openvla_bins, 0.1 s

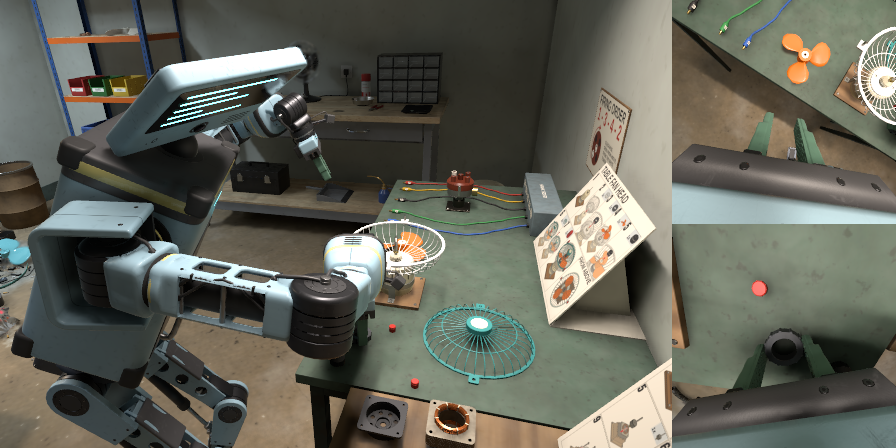R 55 241 1011, 5 90 43, 12 42 -90, 49. L -29 -147 1308, 46 79 40, 5 43 -90, 30. Base. Camera 1467, -4 -90 -43

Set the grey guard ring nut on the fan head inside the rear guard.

128 124 126 128 128 128 90 128 128 128 128 128 128 70 128 128 128
